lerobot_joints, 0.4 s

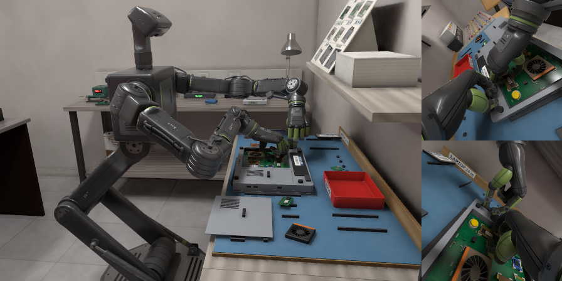R joints 60 25 -74 113 14 -90 75, 514 -37 31, 28 0 -96, 96 2 28, 8, tips 18 32 107, 17 66 112, 6 43 75, -10 40 66, -22 39 60. L joints 81 16 -74 59 104 -73 -51, 566 5 72, -1 0 -100, -1 100 0, 8, tips 15 -35 124, 23 -58 125, 6 -58 125, -10 -40 66, -22 -39 60. Torso joints 321. Base. Camera 475 -1228 485, -16 94 -31, 99 16 -3
{"right_j1.pos": 60.3, "right_j2.pos": 25.2, "right_j3.pos": -74.3, "right_j4.pos": 113.3, "right_j5.pos": 13.5, "right_j6.pos": -89.9, "right_j7.pos": 74.6, "right_grip.pos": 8, "right_thumb_x.pos": 17.5, "right_thumb_y.pos": 31.7, "right_thumb_z.pos": 107.1, "right_index_x.pos": 16.8, "right_index_y.pos": 65.8, "right_index_z.pos": 111.8, "right_middle_x.pos": 6.4, "right_middle_y.pos": 43.4, "right_middle_z.pos": 74.5, "right_ring_x.pos": -9.9, "right_ring_y.pos": 40.4, "right_ring_z.pos": 66.3, "right_little_x.pos": -21.6, "right_little_y.pos": 39.1, "right_little_z.pos": 59.6, "left_j1.pos": 81.0, "left_j2.pos": 15.6, "left_j3.pos": -73.6, "left_j4.pos": 58.7, "left_j5.pos": 103.7, "left_j6.pos": -73.1, "left_j7.pos": -51.0, "left_grip.pos": 8, "left_thumb_x.pos": 15.0, "left_thumb_y.pos": -35.3, "left_thumb_z.pos": 124.2, "left_index_x.pos": 23.4, "left_index_y.pos": -58.4, "left_index_z.pos": 125.0, "left_middle_x.pos": 6.4, "left_middle_y.pos": -58.3, "left_middle_z.pos": 125.5, "left_ring_x.pos": -9.8, "left_ring_y.pos": -40.2, "left_ring_z.pos": 66.3, "left_little_x.pos": -21.6, "left_little_y.pos": -39.0, "left_little_z.pos": 59.7, "t1.pos": 321.1, "forward.pos": 0.0, "left.pos": 0.0, "turn_left.pos": 0.0}

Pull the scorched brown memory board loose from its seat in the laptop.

{"right_j1.pos": 58.6, "right_j2.pos": 26.2, "right_j3.pos": -77.4, "right_j4.pos": 116.4, "right_j5.pos": 2.6, "right_j6.pos": -89.4, "right_j7.pos": 77.8, "right_grip.pos": 0, "right_thumb_x.pos": 18.4, "right_thumb_y.pos": 38.2, "right_thumb_z.pos": 104.6, "right_index_x.pos": 17.7, "right_index_y.pos": 61.0, "right_index_z.pos": 107.9, "right_middle_x.pos": 6.4, "right_middle_y.pos": 43.4, "right_middle_z.pos": 74.6, "right_ring_x.pos": -9.9, "right_ring_y.pos": 40.4, "right_ring_z.pos": 66.4, "right_little_x.pos": -21.5, "right_little_y.pos": 39.1, "right_little_z.pos": 59.7, "left_j1.pos": 81.1, "left_j2.pos": 15.8, "left_j3.pos": -73.6, "left_j4.pos": 59.1, "left_j5.pos": 103.6, "left_j6.pos": -73.0, "left_j7.pos": -50.8, "left_grip.pos": 9, "left_thumb_x.pos": 15.0, "left_thumb_y.pos": -35.0, "left_thumb_z.pos": 124.2, "left_index_x.pos": 23.5, "left_index_y.pos": -58.3, "left_index_z.pos": 124.9, "left_middle_x.pos": 6.5, "left_middle_y.pos": -58.1, "left_middle_z.pos": 125.4, "left_ring_x.pos": -10.6, "left_ring_y.pos": -40.3, "left_ring_z.pos": 66.4, "left_little_x.pos": -21.4, "left_little_y.pos": -39.0, "left_little_z.pos": 59.8, "t1.pos": 321.0, "forward.pos": 0.0, "left.pos": 0.1, "turn_left.pos": 0.0}
